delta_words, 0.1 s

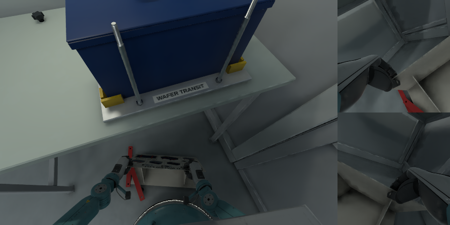R 87 786 95, -34 92 19, 6 -18 98, 0, tips 16 41 124, 21 53 125, 4 55 124. L -197 786 112, 15 98 15, -7 16 -98, 0, tips 15 -40 124, 20 -53 124, 5 -54 124. Base. Head -8 62. Camera 1046, 0 88 47, 100 0 0

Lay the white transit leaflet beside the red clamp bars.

R up 2 away 5 tipaway 0t505521490i499486494m500497499 L up 1 away 5 tipaway 0 open 1t503479491i499514493m500507497 B500500500 E501500
